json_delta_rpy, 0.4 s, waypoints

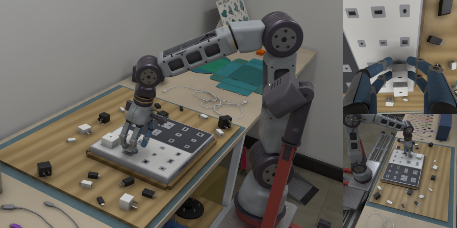R 702 209 86, 9 1 -100, 1 100 1, 30, tips 19 -23 147, 18 23 146, -18 23 147, -18 -24 147. Base. Camera 108 1214 789, 39 -81 -45, -87 -48 11

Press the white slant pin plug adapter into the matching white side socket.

{"arm": {"position": {"x": -0.8, "y": -0.1, "z": -3.3}, "thumb": {"thumb_x": 0.0, "thumb_y": 0.5, "thumb_z": 0.1}, "index": {"index_x": 0.0, "index_y": 0.3, "index_z": 0.1}, "middle": {"middle_x": 0.0, "middle_y": -8.7, "middle_z": -2.4}, "ring": {"ring_x": 0.0, "ring_y": 9.7, "ring_z": -3.2}}, "base": {"forward": 0.0, "left": -0.1, "turn_left": 0.0}}
